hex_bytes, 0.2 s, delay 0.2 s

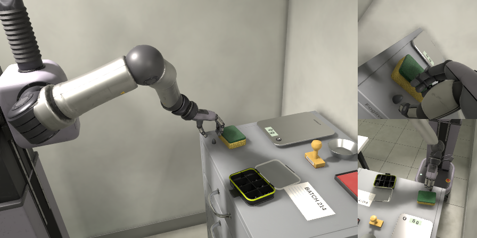R 53 599 949, 17 99 3, 97 -17 20, 29, tips 13 19 104, 17 61 105, 3 61 105, -10 60 102. Camera 644, -5 49 87, 100 10 0

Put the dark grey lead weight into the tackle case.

80980084F800800800C328018128008007E08008007E08008007CA800
